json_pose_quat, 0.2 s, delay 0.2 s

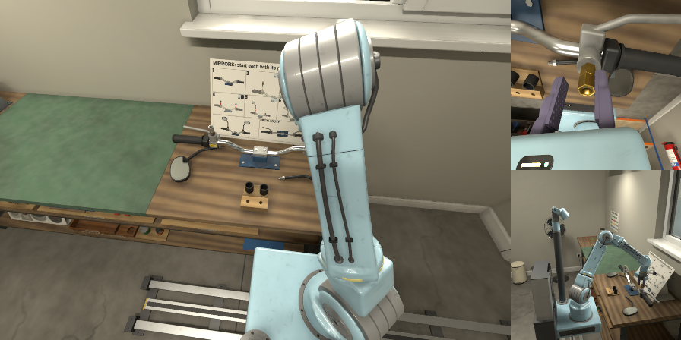R 531 52 154, 0 1 -100, 39 -92 -1, 35. Base. Camera 12 193 648, 58 7 -81, 12 -99 0
{"arm": {"position": [0.531, 0.052, 0.154], "rotation": [0.005, -0.980, -0.198, -0.003], "gripper": 0.035}, "base": [0.000, 0.000, 0.000]}

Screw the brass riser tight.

{"arm": {"position": [0.543, 0.057, 0.154], "rotation": [0.004, -0.789, -0.614, -0.006]}}
